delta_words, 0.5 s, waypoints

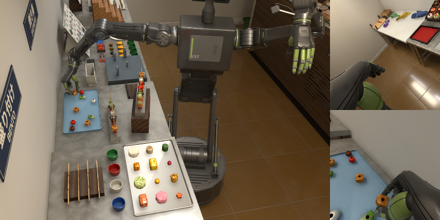R -492 1102 1511, 29 91 -30, -71 0 -70, 14, tips 15 25 125, 15 64 126, 7 44 69, -10 41 60, -22 40 55. L 502 607 1061, 0 100 0, 5 0 100, 96, tips 15 12 123, 21 -106 124, 4 -106 125, -13 -107 122, -28 -104 102. Base. Camera 1161, 2 63 78, 100 -3 0

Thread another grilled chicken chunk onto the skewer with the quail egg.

R right 78 up 55 near 67 ccw 21 close 14t500505499i500496499m500500500r500499501l500500500 L right 1 B500500500
